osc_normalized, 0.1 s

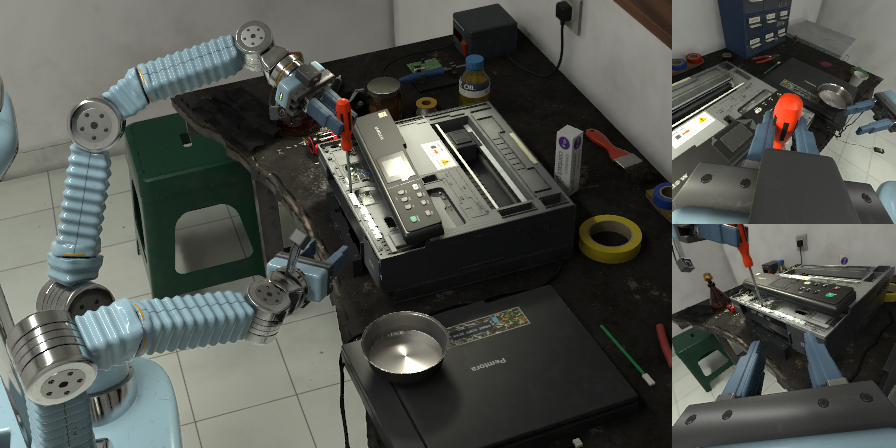R 510 4 164, 57 79 -24, 81 -58 0, 48. L 589 219 271, 54 -76 -37, -81 -58 -1, 24. Camera 339 -1365 1298, 11 78 -62, 98 -19 -7

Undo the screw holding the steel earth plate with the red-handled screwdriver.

[0.001, -0.003, 0.000, 0.000, 0.000, 0.000, -0.03, -0.001, -0.012, 0.000, -0.001, 0.008, 0.240, 0.99]
